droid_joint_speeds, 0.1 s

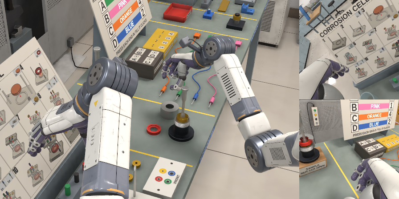R joints 21 38 45 84 30 -84 21, 499 -678 125, 40 28 -87, 57 -82 -1, 33, tips 15 14 112, 15 79 111, 6 44 74, -10 40 66, -21 39 59. L joints 89 -5 -63 74 44 -103 64, 598 -113 301, 0 0 -100, -100 0 0, 96, tips 15 12 123, 21 -106 124, 4 -106 125, -13 -107 122, -28 -104 102. Torso joints 655. Base. Camera 269 607 977, 18 -80 -57, -97 -24 3

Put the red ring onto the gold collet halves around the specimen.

[0.39, -0.25, -0.56, 0.05, -1.55, -0.01, 1.55, 0.68, 0.003, 0.035, -0.008, 0.011, -0.028, -0.009, 0.000, 0.000, 0.000, 0.000, 0.010, -0.013, 0.000, 0.000, 0.000, 0.00, 0.00, 0.00, 0.01, 0.00, 0.00, 0.00, 0.00, 0.000, 0.000, 0.000, 0.000, 0.000, 0.000, 0.000, 0.000, 0.000, 0.000, 0.000, 0.000, 0.000, 0.000, 0.000, 0.000, 0.000, 0.000, 0.00]
